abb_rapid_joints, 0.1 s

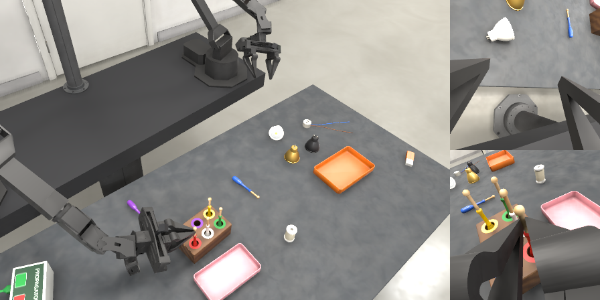R joints 23 38 91 102 44 54, 561 -113 99, 34 87 -35, 93 -37 0, 4. L joints -16 -40 152 48 49 128, 299 421 168, 55 -42 -72, -26 -91 34, 66. Camera 919 -405 855, -47 51 -72, 70 72 6
T_ROB_R: MoveAbsJ [22.5,38.4,90.5,101.9,43.6,54.0], vmax, fine, tool0;
T_ROB_R: g_MoveTo 3.8;
T_ROB_L: MoveAbsJ [-16.3,-39.5,152.1,48.2,49.0,128.3], vmax, fine, tool0;
T_ROB_L: g_MoveTo 66.0;

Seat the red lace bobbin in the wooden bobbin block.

T_ROB_R: MoveAbsJ [22.5,38.9,90.5,102.9,43.8,53.0], vmax, fine, tool0;
T_ROB_R: g_MoveTo 0.0;
